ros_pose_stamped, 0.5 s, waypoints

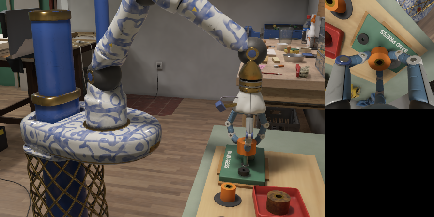R 539 20 105, 1 1 -100, -37 93 0, 46, tips 0 -31 146, 27 15 145, -27 15 146. Base. Camera 805 -899 502, -48 82 -31, 86 50 0
pose: {position: {x: 0.5394, y: 0.0198, z: 0.1053}, orientation: {x: -0.189, y: 0.982, z: 0.003, w: 0.005}}
gripper: {position: 0.0458}
thumb: {thumb_x: 0.0000, thumb_y: -0.0314, thumb_z: 0.1459}
index: {index_x: 0.0265, index_y: 0.0153, index_z: 0.1455}
middle: {middle_x: -0.0266, middle_y: 0.0153, middle_z: 0.1456}
base: {forward: 0.0000, left: 0.0000, turn_left: 0.000}

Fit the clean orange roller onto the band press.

pose: {position: {x: 0.5396, y: 0.0198, z: 0.0727}, orientation: {x: -0.189, y: 0.982, z: 0.003, w: 0.005}}
gripper: {position: 0.0309}
thumb: {thumb_x: 0.0000, thumb_y: -0.0175, thumb_z: 0.1411}
index: {index_x: 0.0089, index_y: 0.0047, index_z: 0.1381}
middle: {middle_x: -0.0095, middle_y: 0.0054, middle_z: 0.1383}
base: {forward: 0.0002, left: 0.0000, turn_left: 0.000}
